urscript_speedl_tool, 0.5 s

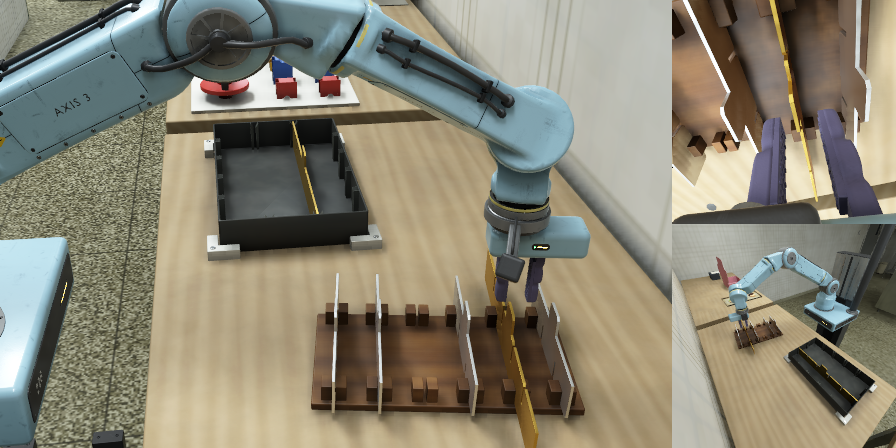R 196 530 787, 0 100 0, 100 0 -2, 22. Base. Camera 635, 0 49 87, 100 -1 0

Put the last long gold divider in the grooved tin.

speedl(in_tool([0.001, 0.009, 0.073, 0.00, 0.00, 0.00]), a=5)
rq_move(177)
set_base([0.000, 0.000, 0.000])
